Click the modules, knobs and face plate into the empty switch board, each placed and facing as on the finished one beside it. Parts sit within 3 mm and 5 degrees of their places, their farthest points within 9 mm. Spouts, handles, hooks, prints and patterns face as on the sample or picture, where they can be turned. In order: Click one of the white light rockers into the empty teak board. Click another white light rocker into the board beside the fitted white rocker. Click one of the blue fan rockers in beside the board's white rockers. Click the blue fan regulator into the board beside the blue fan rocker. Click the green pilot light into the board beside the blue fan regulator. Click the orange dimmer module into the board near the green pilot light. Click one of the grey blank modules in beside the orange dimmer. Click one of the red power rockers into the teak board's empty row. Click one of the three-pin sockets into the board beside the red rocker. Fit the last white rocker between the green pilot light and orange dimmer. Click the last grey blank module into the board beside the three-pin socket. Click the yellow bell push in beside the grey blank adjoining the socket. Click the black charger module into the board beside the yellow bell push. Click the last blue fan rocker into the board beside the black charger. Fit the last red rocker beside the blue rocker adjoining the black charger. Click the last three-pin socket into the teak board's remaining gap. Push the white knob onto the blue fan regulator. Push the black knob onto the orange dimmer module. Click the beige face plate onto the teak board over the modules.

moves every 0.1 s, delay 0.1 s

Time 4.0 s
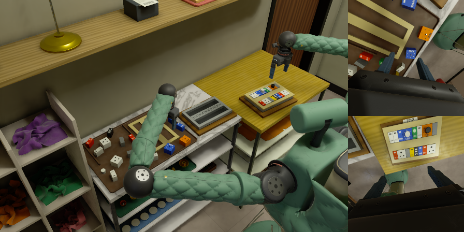C542 R642760630500600500581500559110e766728620 L486788550501600500583499445059e464741428

L478515467499467500500
L478515467499467500500
L479516470500468501500e504516473
L480519471500468501500e505515473
L483520475500471500500
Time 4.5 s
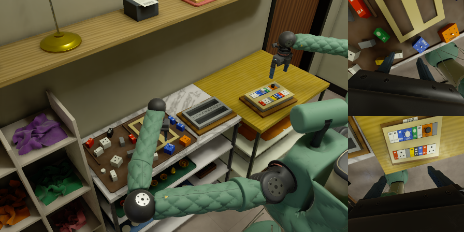C542 R642760630500600500581500559110e766728620 L474797533500600500600500503059e465751409

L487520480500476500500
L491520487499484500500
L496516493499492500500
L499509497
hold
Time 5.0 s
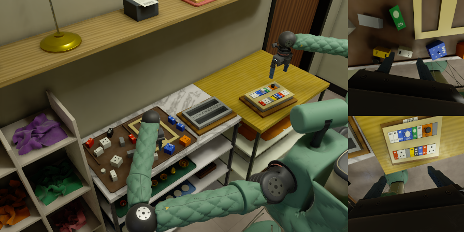C542 R642760630500600500581500559110e766728620 L468807526501600500594499534059e467759400

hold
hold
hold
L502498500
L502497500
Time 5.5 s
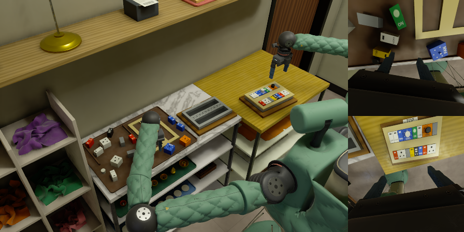C542 R642760630500600500581500559110e766728620 L468808526501600500594499534059e467760400

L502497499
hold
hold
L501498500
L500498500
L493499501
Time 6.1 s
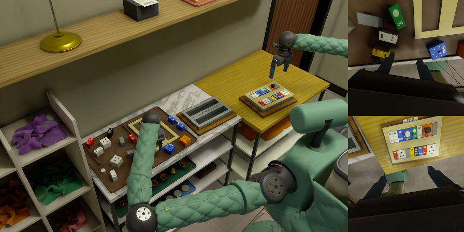C542 R642760630500600500581500559110e766728620 L468807526501600500594499534059e467760400

L484499503501501501500
L473500505
L466500507500501501500
L471500506500501501500
L480499504e498492509
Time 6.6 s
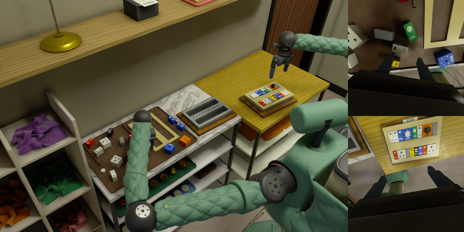C542 R642760630500600500581500559110e766728620 L457808528500600500595500532059e466759402

L490498501e498495508
L498497500e498498507
Le499497504
hold
hold
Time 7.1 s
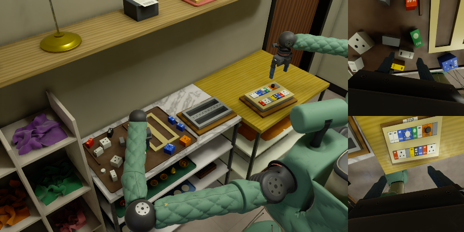C542 R642760630500600500581500559110e766728620 L452808529499600500595500532059e466758403

L501507500500501500500
L501515499
L501518499
L502515499500500500500
L502509500
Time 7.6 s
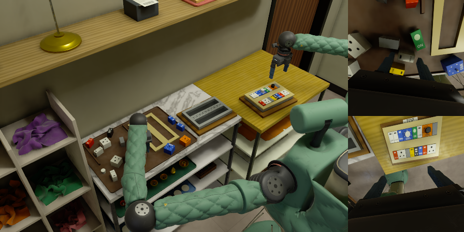C542 R642760630500600500581500559110e766728620 L452814529500600500595500531059e466759403

L501504500500500500460
L501500500500500500460
L501499499500500500460
L501498500500500500460
L501497500500500500490
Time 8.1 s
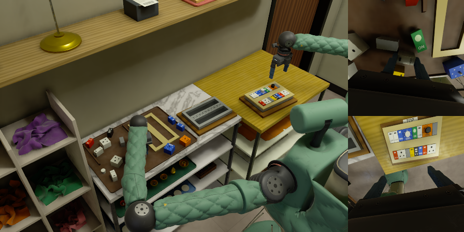C542 R642760630500600500581500559110e766728620 L452817529500600500595500531044e466760403

L501489500500500500490
L502479500500500500490
L504466503500502500500
L509459508500505500500e498483514
L522465524500512500500e495476528
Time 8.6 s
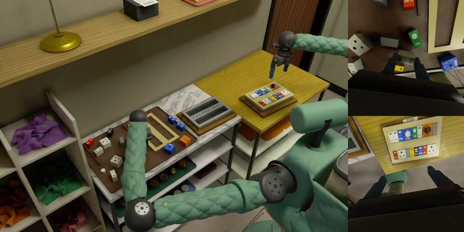C542 R642760630500600500581500559110e766728620 L453807530500600500596500529044e466759404

L535477540500519501500e493471543
L542489550500523501500
L544496551500524500500
L544499550500525499500e495480557
L544499550500525499500e497480559
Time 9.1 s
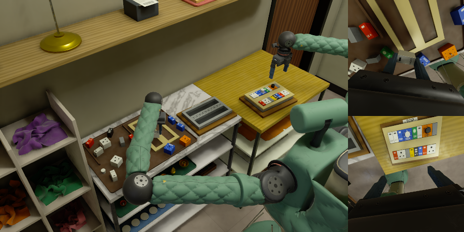C542 R642760631500600500581500559110e766728620 L472799553499600500600501492044e463746424

L544498549501524500500e500482561
L544498551501524500500e502484563
L543498550501524500500e504489564
L543498550500524500500e506491564
L543499550500525500500e509493565
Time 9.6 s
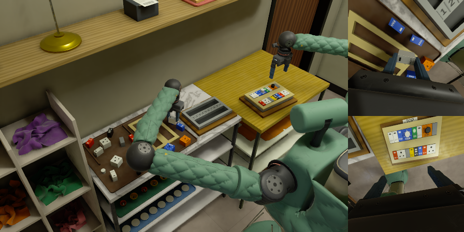C542 R642760631500600500581500559110e766728620 L495798580499600500586500449044e463736454

L541500548501524499500e512495562
L539501544501521499500
L532503536501517500500
L521505524501511500500
L513506514
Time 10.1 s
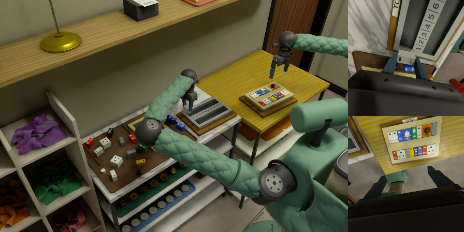C542 R642760631500600500581500559110e766728620 L515800604500600500561500421044e469733484

L505503505500501500500
R500498498 L502500501
hold
L500498499501500500500
hold
